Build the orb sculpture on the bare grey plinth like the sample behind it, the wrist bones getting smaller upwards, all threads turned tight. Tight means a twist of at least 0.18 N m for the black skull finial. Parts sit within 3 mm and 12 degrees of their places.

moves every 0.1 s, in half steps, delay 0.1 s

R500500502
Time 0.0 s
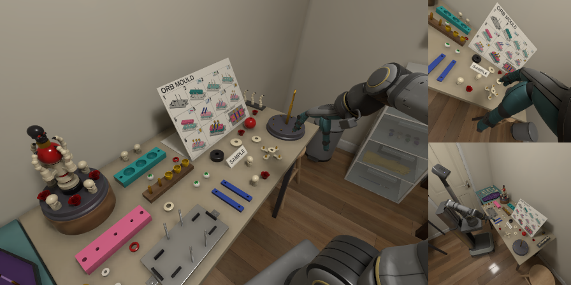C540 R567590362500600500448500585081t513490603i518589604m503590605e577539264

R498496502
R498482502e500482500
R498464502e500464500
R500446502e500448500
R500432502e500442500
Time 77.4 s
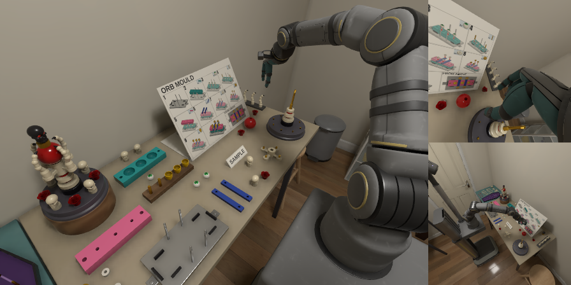C540 R549591446495600499495500600029t512511604i512568606m506537562e580526347

R448668490501496494500e454544543
R452668489
R456658491501496496500
R462640492501498496500
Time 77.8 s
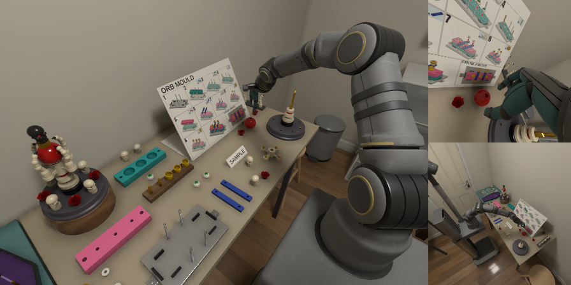C540 R541617444498600499493500600029t512511604i512568606m506537562e573532353

R471610494
R479580495
R488548498
R494524499500498498500
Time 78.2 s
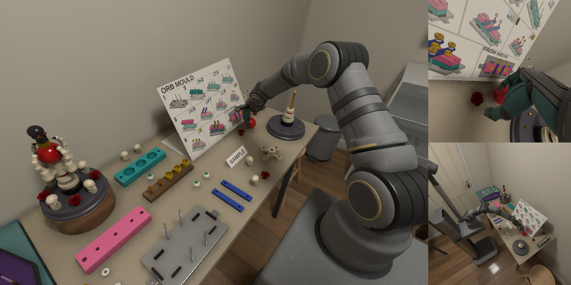C540 R536635443500600500492500600029t512511604i512568606m506537562e564541358

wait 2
R500498500500500500500
hold
R496506499i500499500
R488518498
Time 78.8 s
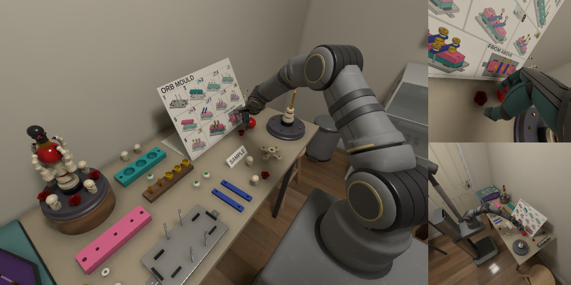C540 R536637443500600500492500600029t512511604i512568606m506537562e563542359

R482534499
R480548499
R486552500
R492548499
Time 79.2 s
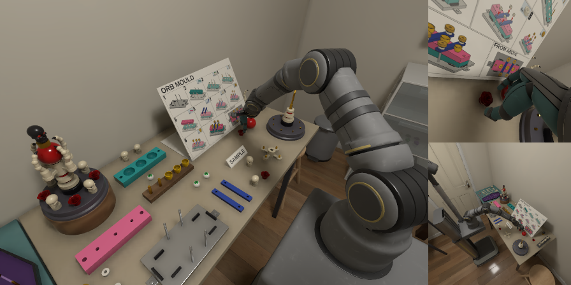C540 R534641443500600499492501600029t512511604i512568606m506537562e560545360

R498536498
hold
R500510500
hold
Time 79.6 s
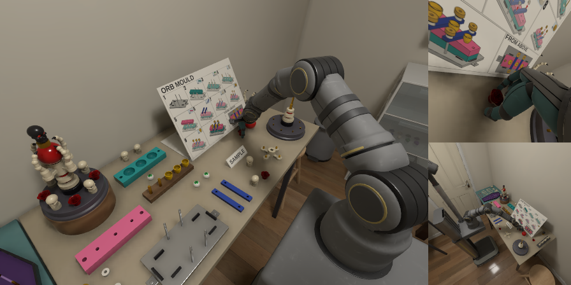C540 R533647443500600500492500600029t512511604i512567606m506537562e557549361

hold
R500500500
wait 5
Rt500506501i500494500
Rt500512501i500488500
Rt500512500i500488500
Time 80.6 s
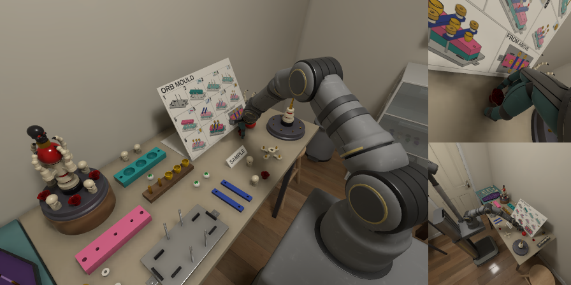C540 R533648443500600500492500600028t512511604i512567606m506537562e556549361

Rt500512500i501486500
Rt500511500i500493500
R502502500t500500499i500497499
R502502500500500500500t501504498i501493497
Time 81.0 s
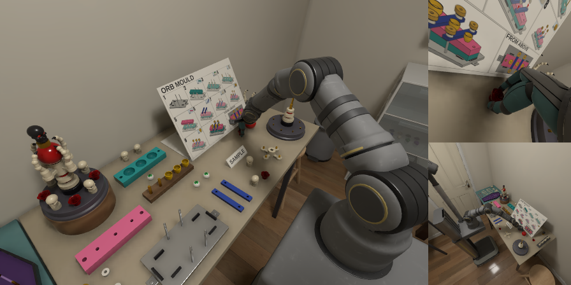C540 R533647443500600500492500600011t512523605i512555606m506537562e556549361

Rt501508497i502489496m500500497
Rt502511497i502489497
Rt501511497
R500488500m500500497
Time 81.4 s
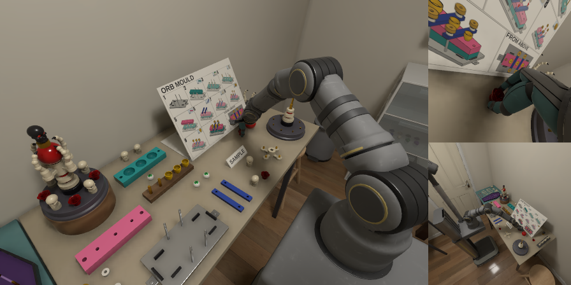C540 R533648443500600500492500600008t513523604i513552605m506537560e556549361

R502464500
R519434505t501509498m500500497
R550408511500502500500
R590406521500504500500m500500497
